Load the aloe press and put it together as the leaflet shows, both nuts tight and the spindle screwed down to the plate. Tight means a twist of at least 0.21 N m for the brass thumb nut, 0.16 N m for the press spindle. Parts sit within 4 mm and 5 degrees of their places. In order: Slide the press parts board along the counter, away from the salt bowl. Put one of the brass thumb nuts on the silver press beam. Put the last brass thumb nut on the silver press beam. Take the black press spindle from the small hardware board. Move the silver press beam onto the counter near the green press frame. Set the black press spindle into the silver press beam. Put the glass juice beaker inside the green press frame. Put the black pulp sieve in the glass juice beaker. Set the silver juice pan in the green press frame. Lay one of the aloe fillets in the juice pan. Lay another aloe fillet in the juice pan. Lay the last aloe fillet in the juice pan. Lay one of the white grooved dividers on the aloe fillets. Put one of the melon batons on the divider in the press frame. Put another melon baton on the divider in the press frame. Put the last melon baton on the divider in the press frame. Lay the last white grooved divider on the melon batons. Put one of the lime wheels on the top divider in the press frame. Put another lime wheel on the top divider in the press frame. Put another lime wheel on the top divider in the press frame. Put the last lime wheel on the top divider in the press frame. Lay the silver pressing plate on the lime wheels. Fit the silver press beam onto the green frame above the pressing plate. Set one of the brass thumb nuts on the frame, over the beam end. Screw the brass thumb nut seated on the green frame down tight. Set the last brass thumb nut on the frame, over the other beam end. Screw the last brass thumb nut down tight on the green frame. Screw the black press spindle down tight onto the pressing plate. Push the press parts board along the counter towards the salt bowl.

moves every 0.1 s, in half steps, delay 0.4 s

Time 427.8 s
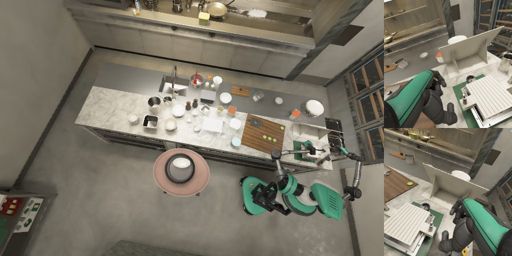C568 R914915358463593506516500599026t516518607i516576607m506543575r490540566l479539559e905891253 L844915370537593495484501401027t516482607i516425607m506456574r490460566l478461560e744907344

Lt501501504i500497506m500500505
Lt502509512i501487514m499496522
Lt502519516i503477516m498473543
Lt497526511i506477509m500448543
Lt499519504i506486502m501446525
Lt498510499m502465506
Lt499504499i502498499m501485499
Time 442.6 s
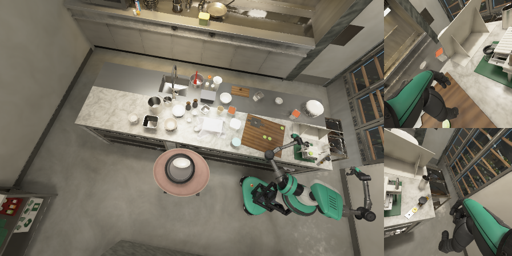C568 R922900302500600500577500563026t516518607i516576607m506543575r490540566l479539559e911884208 L811926395500600500447500415058t515490624i524417625m506417626r490460566l479461560e725904342

L416566539500476500500
L415566537500476500500
L421566534500478500500
L440570528501484502500
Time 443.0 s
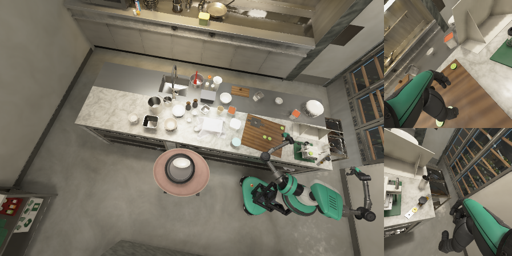C568 R922900302500600500577500563026t516518607i516576607m506543575r490540566l479539559e911884208 L794939403500600500462500408058t515490624i524417625m506417626r490460566l479461560e714906338

L463572517501490502500
L483564507
L496546500
L502524499
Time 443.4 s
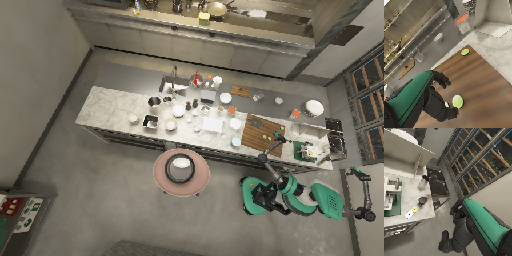C568 R922900302500600500577500563026t516518607i516576607m506543575r490540566l479539559e911884208 L778953410500600500477500403058t515490624i524417625m506417626r490460566l479461560e706908334

L502508499
hold
hold
hold
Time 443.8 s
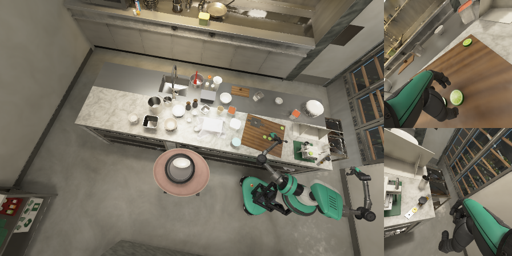C568 R922900302500600500577500563026t516518607i516576607m506543575r490540566l479539559e911884208 L775964412499600500480500402058t515490624i524417625m506417626r490460566l479461560e705912332

L498510501
L498522501499498498500
L498530501
L498530501
L498526501
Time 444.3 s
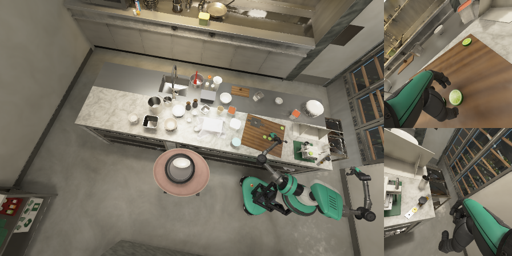C568 R922900302500600500577500563026t516518607i516576607m506543575r490540566l479539559e911884208 L775965412499600500480500402058t515490624i524417625m506417626r490460566l479461560e705912332

L498522501e499498498
L500512500
L500502500502500499500
hold
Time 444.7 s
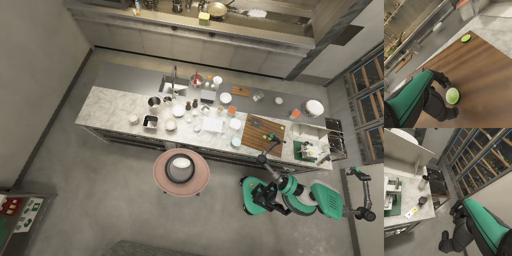C568 R922900302500600500577500563026t516518607i516576607m506543575r490540566l479539559e911884208 L774971412500600499481499402058t515490624i524417625m506417626r490460566l479461560e706914332

Lt500496500i500503500m500503500
Lt500494500i500505500m500505500
Lm500505500
Lt500496500i500505500m500505500
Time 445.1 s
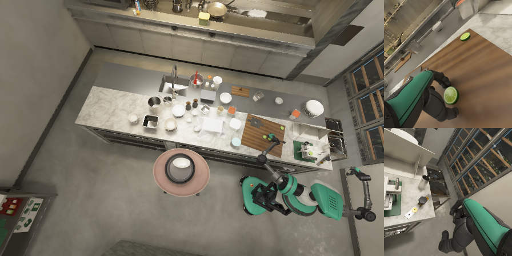C568 R922900302500600500577500563026t516518607i516576607m506543575r490540566l479539559e911884208 L774973412500600500480500402058t515490624i524417625m506417625r490460566l479461560e706914332

Lt500496500i500505500m500505500
Li500505500m500505500
Lt500496500i500506500m500505500
L500500500t500501500i500501500m500502500
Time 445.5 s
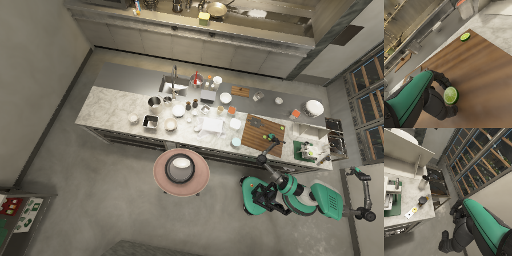C568 R922900302500600500577500563026t516518607i516576607m506543575r490540566l479539559e911884208 L774973412501600500480500402048t515485624i524421626m506421626r490460566l479461560e706914332

Lt500496499i499502499m500502499
Lt500490498i499503499m500503498r500500497l500500498
Lt500488498i499504499l501500497
Li499505500m500505499r500500497
Lt501490499r500500497l501499497
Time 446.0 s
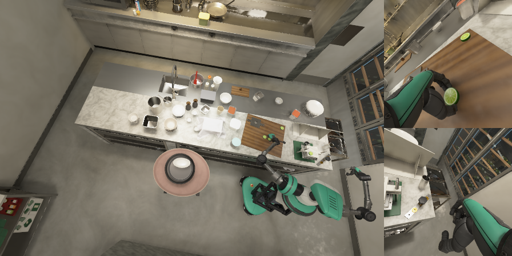C568 R922900302500600500577500563026t516518607i516576607m506543575r490540566l479539559e911884208 L774973412501600500481500402041t515483625i524427626m506427626r490460566l479461560e706914332

hold
Li500505499r500500497l500500498
Lr500500497l500500498
hold
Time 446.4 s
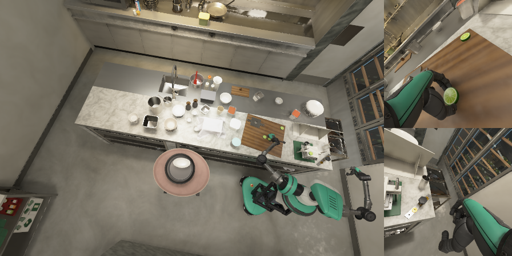C568 R922900302500600500577500563026t516518607i516576607m506543575r490540566l479539559e911884208 L774973412501600500481500402040t515481624i524426625m506426625r490460563l479461557e706914332

L500496500r500499497l500499498
L500480500
L502460499
L508436498500502500500r500499499l500499499
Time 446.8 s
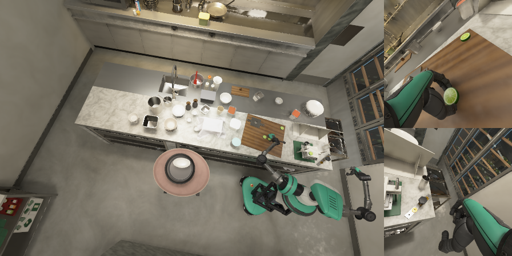C568 R922900302500600500577500563026t516518607i516576607m506543575r490540566l479539559e911884208 L774973412501600500481500402040t515481624i524427626m506427625r490460559l479460554e706914332

L521420492500504500500
L547416485500510500500
L569422476498516501500r499499499l500499499
L583430473498518501500
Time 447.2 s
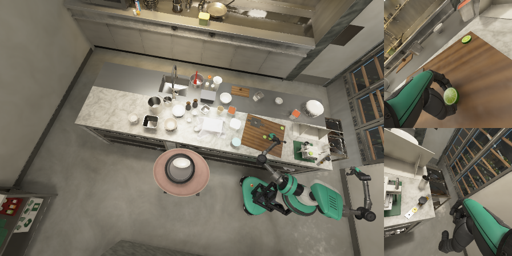C568 R922900302500600500577500563026t516518607i516576607m506543575r490540566l479539559e911884208 L775968412501600500481500402040t515481624i524427625m506427625r490459557l479460552e705913332

L585430472500518500500
L585430472500518500500
L584430470500518500500
L583432468500518500500e553480525
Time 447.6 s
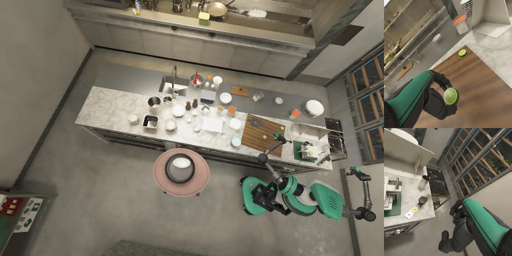C568 R922900302500600500577500563026t516518607i516576607m506543575r490540566l479539559e911884208 L785952409500600500473500404040t515481624i524427625m506427625r490458556l478458551e708910334

L583432468500518500500
L584432470500518500500
L585434467500518500500
L587436466500520500500
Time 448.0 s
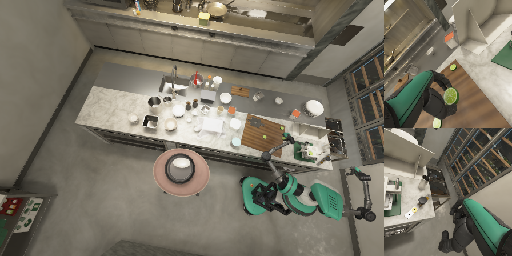C568 R922900302500600500577500563026t516518607i516576607m506543575r490540566l479539559e911884208 L802938403500600500461500408040t515481624i524427625m506427625r490458556l478458551e718908339

L590440464500520500500
L592444463500520500500
L593448460500520500500
L593452460500522500500e576466500
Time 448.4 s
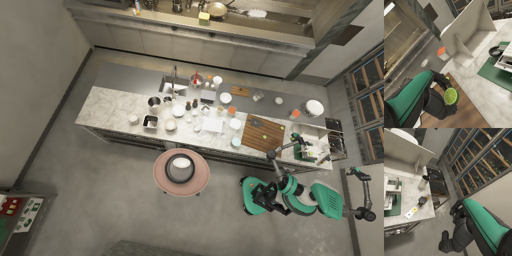C568 R922900302500600500577500563026t516518607i516576607m506543575r490540566l479539559e911884208 L819925396500600500450500414040t515481624i524427625m506427625r490458556l478458551e730904343

L594458459500522500500
L598468457502522499500
L600480456502522499500
L600502456502524499500
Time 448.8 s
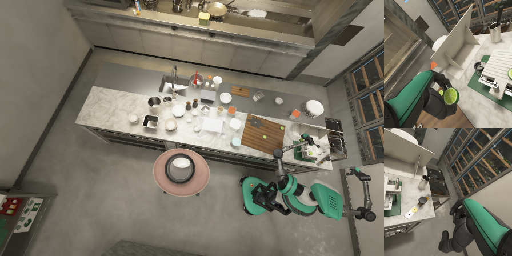C568 R922900302500600500577500563026t516518607i516576607m506543575r490540566l479539559e911884208 L837914389500600499438499422040t515481624i524427625m506427625r490458556l478458551e745899345

L595522457500524500500
L576550463500518500500
L554568473501512497500
L527582487501506497500
